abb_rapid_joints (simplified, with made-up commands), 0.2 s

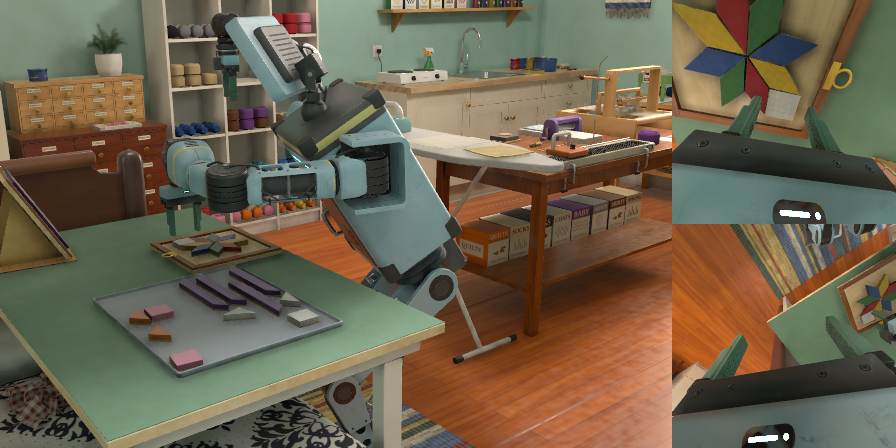R joints 52 128 17 108 140 -110 26, 293 -403 1196, 0 0 -100, 0 100 0, 110. L joints 119 4 -83 85 87 -97 11, 487 -51 887, 0 0 -100, 94 34 0, 62. Torso joints 338. Base. Camera 646 1889 1455, -28 -92 -28, -96 29 -1
T_ROB_R: MoveAbsJ [51.6,128.0,17.0,107.9,139.6,-109.6,26.0], v10, fine, tool0;
T_ROB_R: g_MoveTo 110.0;
T_ROB_L: MoveAbsJ [119.5,4.0,-82.9,85.4,87.0,-96.8,10.8], v10, fine, tool0;
T_ROB_L: g_MoveTo 61.5;
Set_torso [338.1];
Set_base [0.0,0.0,0.0];

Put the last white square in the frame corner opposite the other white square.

T_ROB_R: MoveAbsJ [51.6,128.1,17.0,108.0,139.6,-109.5,26.0], v10, fine, tool0;
T_ROB_L: MoveAbsJ [120.2,12.7,-81.6,96.2,89.3,-98.2,13.1], v300, fine, tool0;
Set_base [0.0,0.1,0.0];
